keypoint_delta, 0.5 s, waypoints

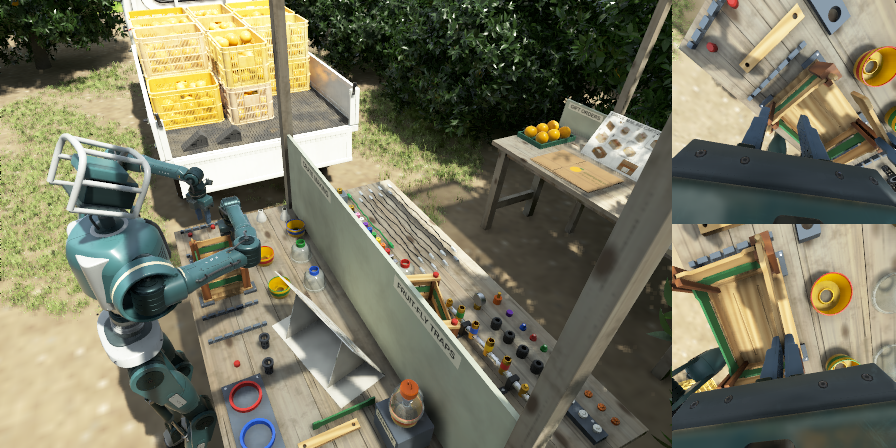R -407 1111 1335, -8 98 18, 93 1 37, 5. L -557 1083 1450, 0 100 1, 85 0 -53, 40. Base. Camera 1297, 0 61 79, 100 0 0

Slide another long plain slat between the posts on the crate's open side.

R496509519504499502495499499 L500499499 B500500500
